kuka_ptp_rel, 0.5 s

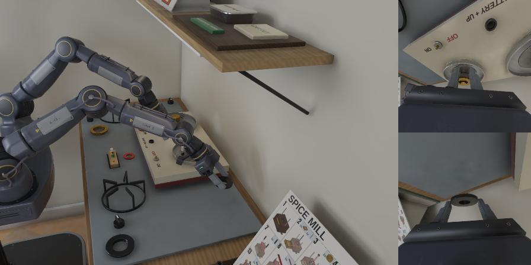R joints -19 71 -68 54 40 32 6, 764 -354 109, 58 -34 -74, 50 87 0, 64. L joints -25 54 4 67 -26 45 9, 630 -69 152, 39 -23 -89, 51 86 0, 23. Torso joints 474. Base. Camera 348 -1190 827, 31 81 -50, 94 -33 4

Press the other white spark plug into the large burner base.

R: PTP_REL {A1 -14.93, A2 1.05, A3 -5.39, A4 5.77, A5 -4.02, A6 4.39, A7 11.13}
R: GRIP(56.4)
L: PTP_REL {A1 -4.28, A2 -10.54, A3 -5.57, A4 21.18, A5 0.78, A6 1.02, A7 13.38}
